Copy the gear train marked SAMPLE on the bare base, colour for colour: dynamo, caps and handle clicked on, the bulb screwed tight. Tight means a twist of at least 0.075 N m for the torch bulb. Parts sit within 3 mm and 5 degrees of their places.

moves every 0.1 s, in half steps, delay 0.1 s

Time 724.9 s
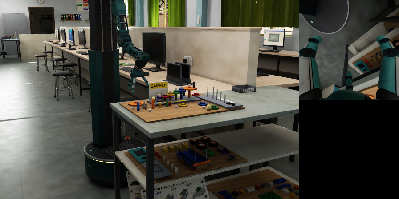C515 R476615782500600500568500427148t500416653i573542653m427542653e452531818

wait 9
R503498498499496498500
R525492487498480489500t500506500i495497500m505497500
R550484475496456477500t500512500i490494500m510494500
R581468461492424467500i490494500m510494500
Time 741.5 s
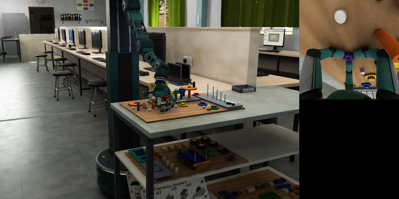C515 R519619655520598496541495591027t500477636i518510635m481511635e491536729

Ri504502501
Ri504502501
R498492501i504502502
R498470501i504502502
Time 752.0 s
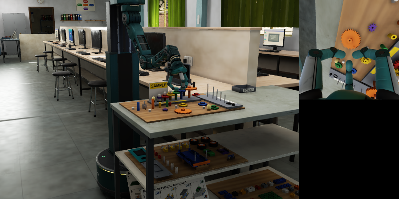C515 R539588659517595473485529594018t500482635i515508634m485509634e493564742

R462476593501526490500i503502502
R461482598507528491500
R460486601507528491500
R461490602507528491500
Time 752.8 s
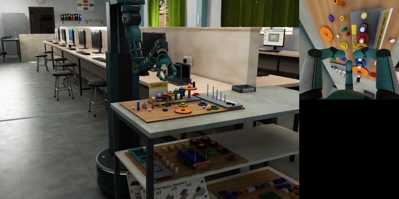C515 R523583700520594471526524594023t500480636i517510636m483510636e481576769

R462512597512526493500
R464518592517524497500
R468526580522522506500
R475534564529520513500
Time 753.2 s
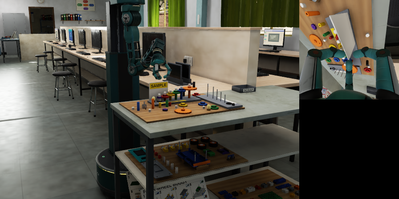C515 R515586718517596477542514590023t500480636i517510636m483510636e474578777

R485554541530514519500
R493570520529508522500
R500570507526502520500
R500556500520500514500
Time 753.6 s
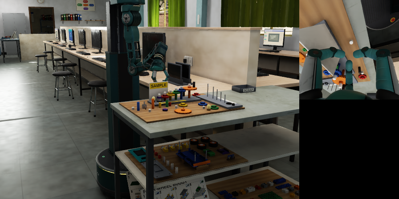C515 R513599725503600495547503588023t500480636i517510636m483510636e475578776

R500534500
hold
R500500500500500500500
R500498500
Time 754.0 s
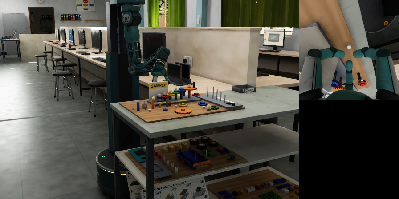C515 R513603725500600500547500588023t500480636i517510636m483510636e475577776

R500502500
R500512500e500512500
R500526500e502528499
R500540500e502542499
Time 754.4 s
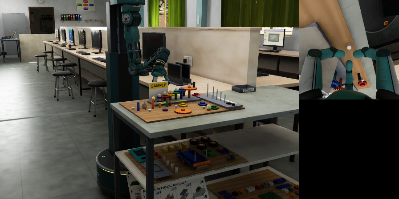C515 R513606725500600500547500588023t500480636i517510636m483510636e475580776

R500542500e502546499
R500536500e502540499
R500520500e502522499
hold
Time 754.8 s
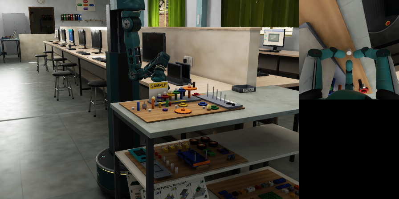C515 R513613725500600500547500588023t500480636i517510636m483510636e476588776

hold
hold
hold
R500518500
R500532500t500503500i498499500m502499500
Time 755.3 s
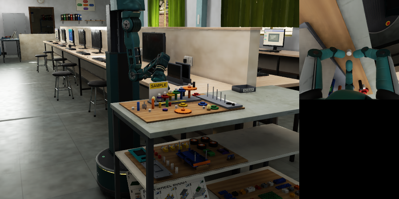C515 R513613725500600500547500588023t500480636i517510636m483510636e475588776

R500532500t500506500i493496500m504498500
R500520500i496498500
R500510500t500505500i496498500m504498500
Rt500504500i496498500m504498500
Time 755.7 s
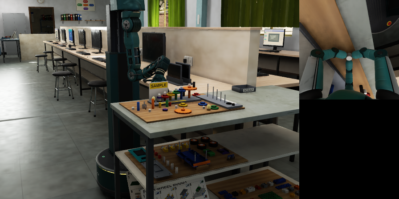C515 R513619725500600500547500588014t500485636i513508636m486508636e473588778

Rt500499500i498499500m500500501
Rt500503497i495497496m505497496
Rt500507494i490494491m511494491
Rt500509493i488493490m512493490
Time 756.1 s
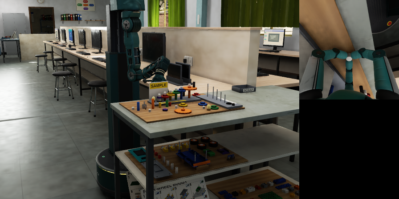C515 R513619725500600500547500588010t500487635i511506635m488507635e473588778

Rt500506496i491495494m509495494
hold
R500498500
R500490500e500490500
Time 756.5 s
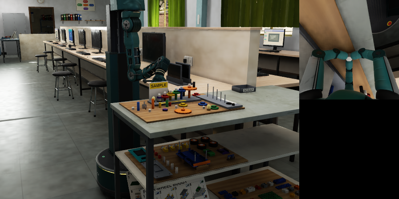C515 R513619725500600500547500588010t500487635i511506635m488507635e473588778

R500474500e500472500
R500458500e500458500
R500456500e500454500
R500464500e500460500
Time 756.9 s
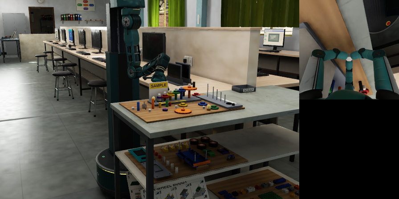C515 R513612725500600500547500588010t500487635i511506635m488507635e473581777

R500480500e500476500
hold
hold
R500472500495500496500
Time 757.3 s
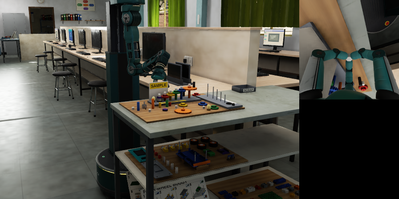C515 R513609725500600500547500588010t500487635i511506635m488507635e473578778

R498442501488500491500
R498418501482500485500
R498410497479500485500t500507496i490494492m510493492
R501420471485496490500t500508495i489493491m512493491
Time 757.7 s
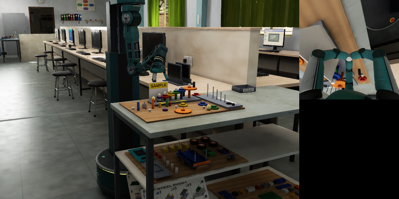C515 R513594724509599488547506588010t500487635i511506635m488507635e473578778

R505438441493492500500t500509494i487492489m513492489
R509460413498488504500m513492489
R509474399499486505500m513492489
R506484394496486505500m513492489
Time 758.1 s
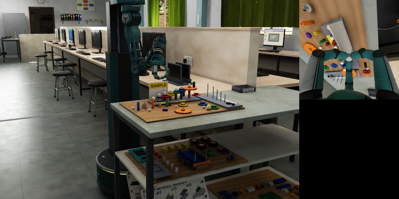C515 R514585709509599486540509591010t500487635i511506635m488507635e483576767

R506490394496486505500
R508494393496486505500
R510498392498486504500
R508504393497486502500
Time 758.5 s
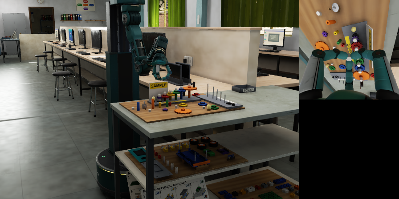C515 R515583687507599486531512594010t500487635i511506635m488507635e488571753

R508508393497486502500
R508512393495486503500
R508514393495486503500
R509518394497484502500
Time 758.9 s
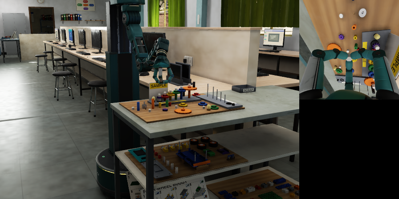C515 R516585664506599485521514597010t500487635i511506635m488507635e490565740

R510524396497484502500
R509534399497486502500
R508544404499488503500
R507562430510492506500
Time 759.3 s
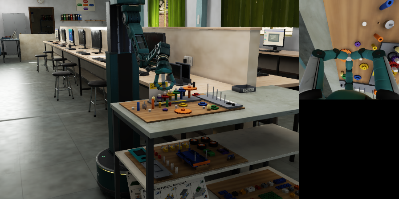C515 R518591643505599485510514598010t500487635i511506635m488507635e492555728

R506576459519494508500
R504576484520498507500
R504566495515500505500
R501540502509500504500
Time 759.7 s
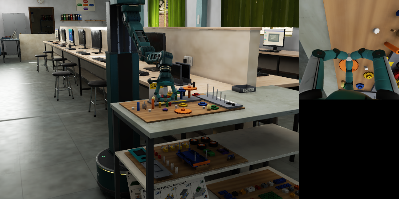C515 R518606638500600499508501600010t500487635i511506635m488507635e494543717

R501516502
hold
hold
hold
R501512502e499514503
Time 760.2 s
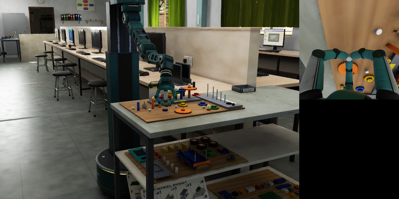C515 R518608638500600500507500600010t500487635i511506635m488507635e495541716

R501528502e499530503
R500542500e500542500
R502544499e500546500
R500536500e500540500
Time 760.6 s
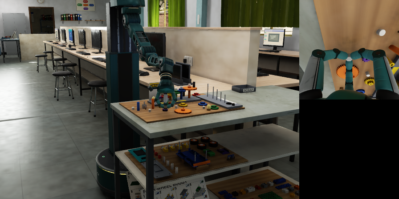C515 R518614638500600500507500600010t500487635i511506635m488507635e495549716

R500520500e498524501
Rt500508495m513491489
hold
Rm513491489
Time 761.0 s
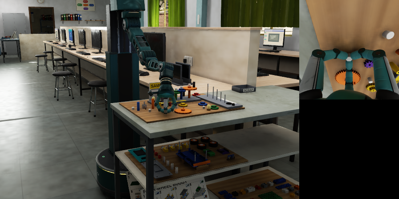C515 R518618638500600500507500600010t500487635i511506635m488507635e495552716

Rm513491489
Rm513491489
R500502500500500496500m513491489
R498504501500500493500t500507495i488493490m512492490
R497506499500500493500t500503498i494496496m506496496
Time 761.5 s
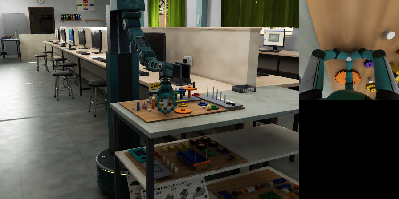C515 R518618638502600500507500600010t500487635i511506635m488507635e494553717

R497506499t500499500i500500501m500500501
R500504500i501501500m499501500
Rt500498500i502501500m498501500
Rt500498500i502501499m498501499
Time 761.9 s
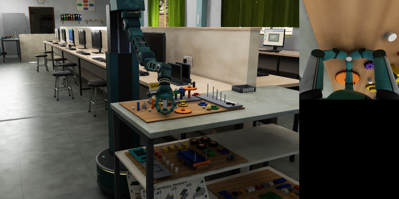C515 R518619638504600500507499600013t500485636i513507636m487508636e493553717

Rt500496500i503502500m497502500
Rm497502500
Rt500497500i503502500
R500480500497500499500i502501500
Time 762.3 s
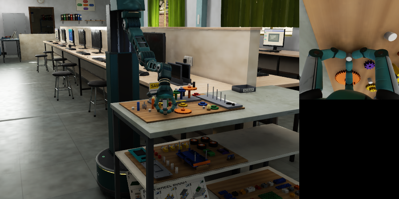C515 R518619638504600500507500600020t500482636i515509636m484509636e494553717

R501452502493500497500t500499501i502501501
R505434513485500495500t500494501i506503501m495503501
R513432530479500492500t500492501i507504501m494504501
R523440554478500490500
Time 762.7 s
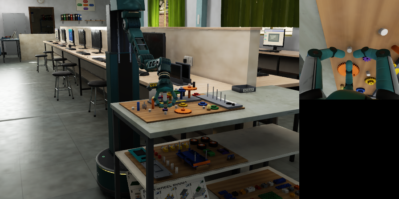C515 R520607640508599490508509599030t500476637i520512637m480512637e492562724

R535450574483500491500t500497500m497502500
R544460590490500494500
R549466594498500497500
R550474596
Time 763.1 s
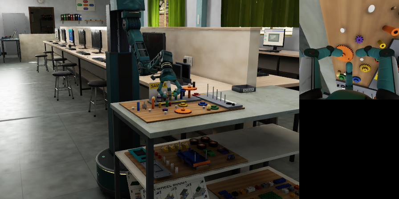C515 R528598657513597481508518598037t500473637i523513637m477513637e493572738

R550476596503500498500
R551478597505500497500
R551480597
R551484597503500498500
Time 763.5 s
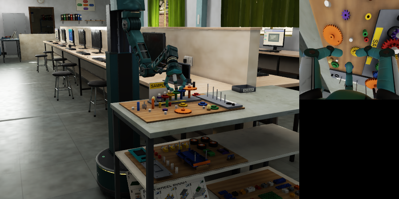C515 R538593677514597483509516598037t500473637i523513637m477513637e497576747

R552484599505500497500
R551486597
R551486597506500499500
R551490597506500499500
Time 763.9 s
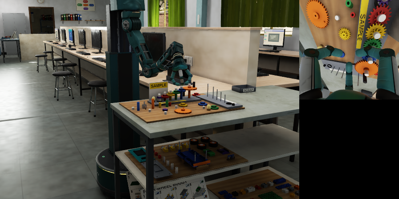C515 R549590697516597485509514599037t500473637i523513637m477513637e501577755

R551490597505500497500
R552492599505500497500
R551494597506500499500
R551496597506500499500
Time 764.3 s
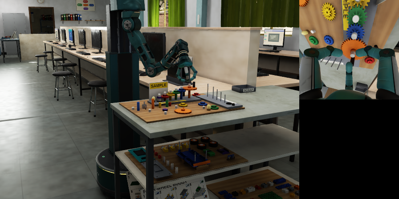C515 R560588717518598488510511599037t500473637i523513637m477513637e506577763

R551500597506500499500
R551504597506500499500
R551508597508500498500
R546520584507500500500
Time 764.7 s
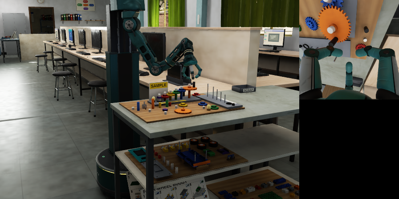C515 R571589738519598491510507599037t500473637i523513637m477513637e512576771

R537536569507498503500
R525560546507498512500
R514582520509500523500
R507588503509500527500
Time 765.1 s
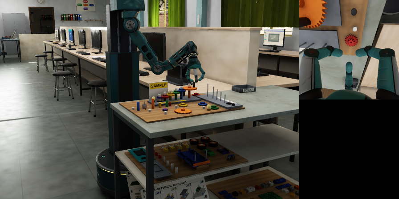C515 R576601748510599496509503600037t500473637i523513637m477513637e514575775

R502578496508500521500
R499552498504500511500
R498522501
R498504501
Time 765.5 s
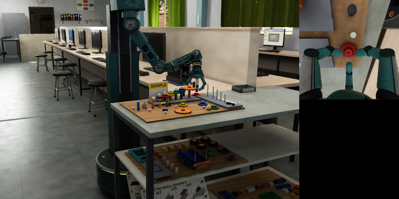C515 R576612748500600500509500600037t500473637i523513637m477513637e515574775

hold
hold
R501510497
R501526495t500502500i499499500m501500500
R500530496t500507500i495497500m504497500
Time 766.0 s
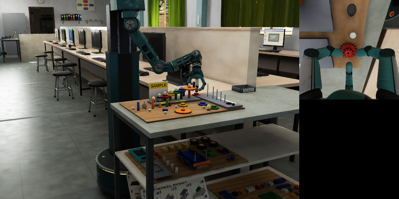C515 R576614748500600500509500600037t500473637i523513637m477513637e515574774

R499524498
R500514500i495497500m505497500
Rt500498499i499500499m501500499
Rt500500499i498499498m503498498
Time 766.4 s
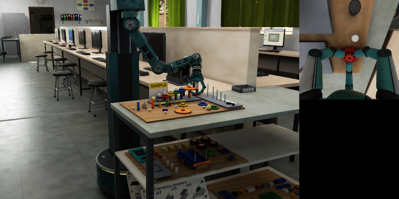C515 R577618747500600500509500600027t500479637i519511637m481511637e514575774

Rt500502497i495497496m505497496
Rt500504498i493496496m507496496
Rt500504498
R500480500500500496500t500504498
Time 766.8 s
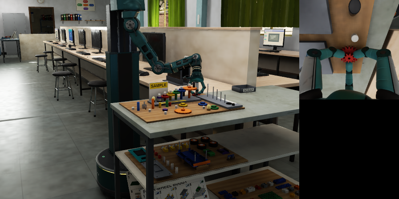C515 R576618747500600500509500600025t500479635i517510635m482510635e514575775

R498452501497500488500
R497420499492500479500
R496400500490500471500
R496396493493500476500
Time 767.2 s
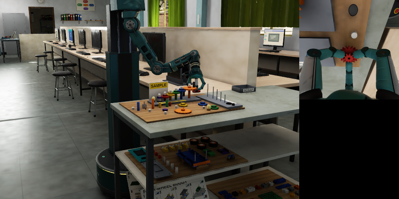C515 R576606747511599496509503600024t500479635i517510635m482510635e511576775

R496406481496498489500
R495424452497498499500
R487448419495496503500
R482468396495494503500
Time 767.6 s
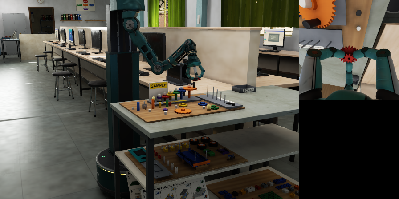C515 R575588741519598493509506599024t500479635i517510635m482510635e515574771

R480480388495492503500
R479488387493494504500
R480494388493494504500
R480500388492494502500
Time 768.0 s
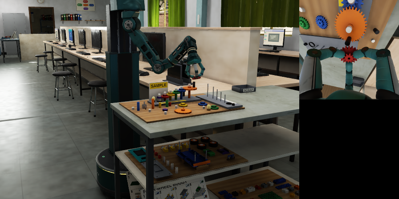C515 R571585718516598490503510599024t500479635i517510635m482510635e515571760

R480506388494494501500
R479510387495494503500
R480514388495494503500
R481520390495494503500
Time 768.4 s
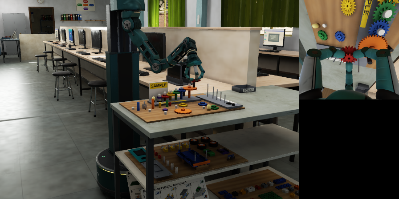C515 R566586694514598488498513599024t500479635i517510635m482510635e513568749

R482526392495492503500
R484538400495494503500
R484552411497494502500
R491574438504496507500
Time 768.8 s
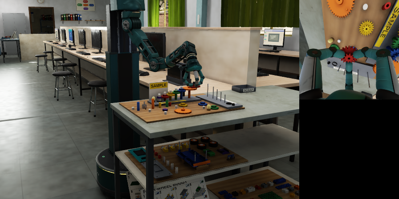C515 R563593673512598486493515599024t500479635i517510635m482510635e510564739

R499594471515498514500
R503596493519500516500
R503584501518500515500
R502556503511500510500
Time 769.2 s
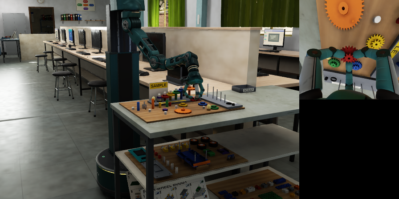C515 R561611667503600497491503600024t500479635i517510635m482510635e514557733

R501524502
hold
hold
R501502502
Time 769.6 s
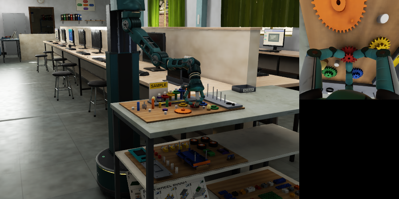C515 R562616667500600500491500600024t500479635i517510635m482510635e515556733

R501508502
R501512502i496497497m504497498
R498512501t500501499i498499499m501499499
R500506500t500499500i501500500m499500500
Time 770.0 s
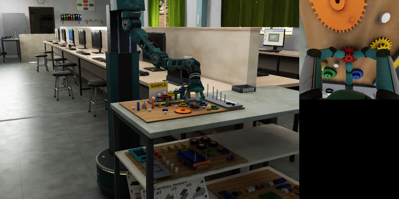C515 R562617667500600500491500600024t500479635i517510635m482510635e515556733

Rt500498500i501501500m499501500
Rt500498500i502501500m498501500
Rt500497500i502501500m498501500
Ri503501500m498501500
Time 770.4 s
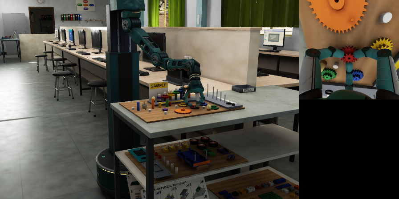C515 R562618667500600500491500600029t500476635i519511635m480511635e515556733

R498498501
R496478505500502500500
R490452511t500504501i499499501m501499501
R479428524500504500500t500505501i497498501m503498501
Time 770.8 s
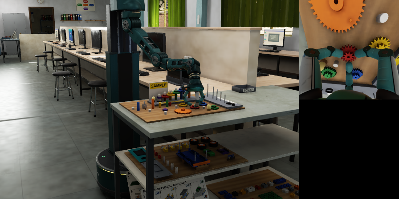C515 R561613668500600500492500600032t500475636i521512636m479512635e514558734

R468414536500506500500
R461406544501508502500t500501499i498499499m502499499
R460404547501508502500t500501500i499499500m501499500
R459406548503508501500t500500499i498499499m502499499
